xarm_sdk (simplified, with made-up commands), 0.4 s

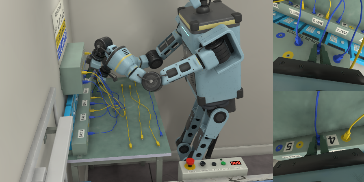R 619 -216 49, 46 -4 -89, -1 100 -5, 11. L 630 54 278, 45 -21 -87, 0 97 -24, 11. Base. Camera 489 1644 982, -6 -89 -46, -100 8 -2
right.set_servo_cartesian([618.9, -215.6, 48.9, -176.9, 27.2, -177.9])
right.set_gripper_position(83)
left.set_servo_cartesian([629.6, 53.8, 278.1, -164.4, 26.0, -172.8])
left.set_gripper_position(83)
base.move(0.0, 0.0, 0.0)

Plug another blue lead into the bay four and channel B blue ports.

right.set_servo_cartesian([629.9, -215.8, 48.1, -176.9, 27.5, -177.9])
right.set_gripper_position(0)
left.set_servo_cartesian([640.1, 54.3, 276.9, -164.2, 26.4, -172.6])
left.set_gripper_position(0)
base.move(-0.2, 0.0, 0.0)
